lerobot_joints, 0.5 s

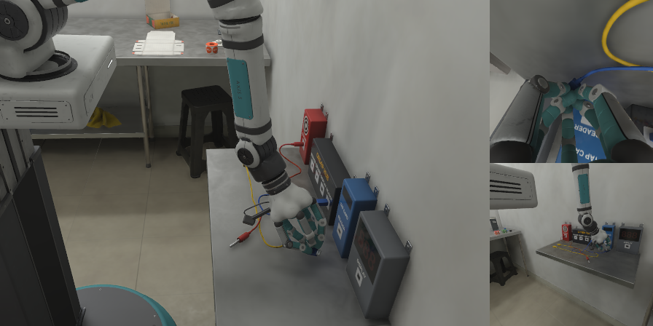R joints 7 61 109 34 -31 -74, 623 -139 840, 52 -36 -77, 77 58 26, 7, tips 0 -17 144, 11 3 145, 0 7 143, -10 2 144, 4 -4 138. Torso joints 825. Camera 398 -819 1511, 8 83 -55, 100 -6 4
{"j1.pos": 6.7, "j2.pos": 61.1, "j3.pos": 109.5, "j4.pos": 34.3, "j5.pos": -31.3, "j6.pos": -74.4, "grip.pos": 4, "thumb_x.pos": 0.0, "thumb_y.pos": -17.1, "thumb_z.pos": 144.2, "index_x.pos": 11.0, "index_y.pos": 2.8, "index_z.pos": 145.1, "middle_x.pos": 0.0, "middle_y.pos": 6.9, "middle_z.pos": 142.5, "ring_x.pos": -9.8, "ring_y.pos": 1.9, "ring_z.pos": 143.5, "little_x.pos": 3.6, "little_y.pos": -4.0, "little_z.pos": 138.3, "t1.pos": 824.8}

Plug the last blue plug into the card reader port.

{"j1.pos": 5.8, "j2.pos": 62.5, "j3.pos": 107.9, "j4.pos": 39.7, "j5.pos": -31.1, "j6.pos": -77.5, "grip.pos": 0, "thumb_x.pos": 0.0, "thumb_y.pos": -5.3, "thumb_z.pos": 137.4, "index_x.pos": -10.9, "index_y.pos": 3.6, "index_z.pos": 130.2, "middle_x.pos": -6.3, "middle_y.pos": -7.7, "middle_z.pos": 131.7, "ring_x.pos": 6.2, "ring_y.pos": -9.0, "ring_z.pos": 130.6, "little_x.pos": 10.5, "little_y.pos": 3.9, "little_z.pos": 131.4, "t1.pos": 824.8}
